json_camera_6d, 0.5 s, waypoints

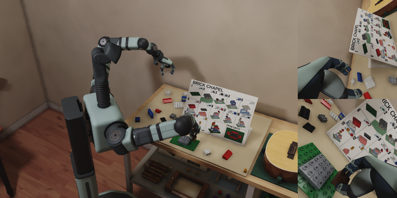R 259 218 1849, 2 81 58, 50 -51 70, 26, tips 13 19 104, 19 58 105, 5 58 105, -8 36 47. L 115 -162 1954, 2 81 58, -96 17 -21, 45, tips 12 -10 104, 20 -68 105, 5 -68 105, -9 -34 55. Base. Camera 1335, -2 -81 -58
{"right": {"position": [0.259, 0.218, 1.849], "rotation": [-0.864, -0.278, 0.419, 0.503, -0.513, 0.695], "gripper": 0.026, "thumb": [0.013, 0.019, 0.104], "index": [0.019, 0.058, 0.105], "middle": [0.005, 0.058, 0.105], "ring": [-0.008, 0.036, 0.047]}, "left": {"position": [0.115, -0.162, 1.954], "rotation": [0.270, 0.556, -0.786, -0.963, 0.172, -0.209], "gripper": 0.045, "thumb": [0.012, -0.010, 0.104], "index": [0.020, -0.068, 0.105], "middle": [0.005, -0.068, 0.105], "ring": [-0.009, -0.034, 0.055]}, "base": [0.000, 0.000, 0.000]}

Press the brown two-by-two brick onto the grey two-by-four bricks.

{"right": {"position": [0.261, 0.227, 1.854], "rotation": [-0.863, -0.275, 0.423, 0.504, -0.514, 0.695], "gripper": 0.011, "thumb": [0.016, 0.050, 0.092], "index": [0.018, 0.042, 0.100], "middle": [0.004, 0.043, 0.099], "ring": [-0.008, 0.036, 0.047]}, "left": {"position": [0.115, -0.162, 1.954], "rotation": [0.270, 0.556, -0.786, -0.963, 0.172, -0.209], "gripper": 0.045, "thumb": [0.012, -0.010, 0.104], "index": [0.020, -0.068, 0.105], "middle": [0.005, -0.068, 0.105], "ring": [-0.009, -0.034, 0.055]}, "base": [0.000, 0.000, 0.000]}
